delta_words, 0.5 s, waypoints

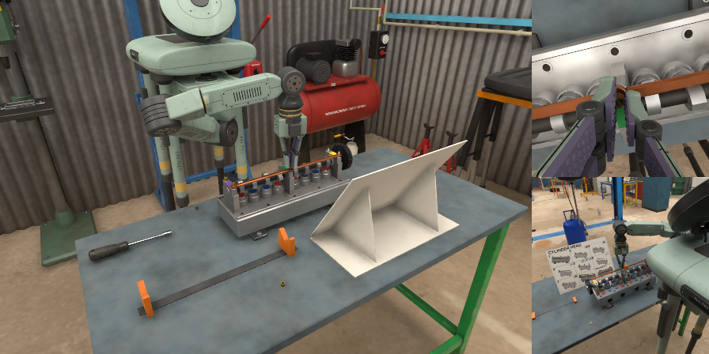R 60 468 977, 0 100 0, -96 0 -29, 6. Base. Camera 652, -1 47 88, 100 3 0

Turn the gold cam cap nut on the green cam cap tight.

R right 1 down 1 near 1 cw 67 close 2 B500500500
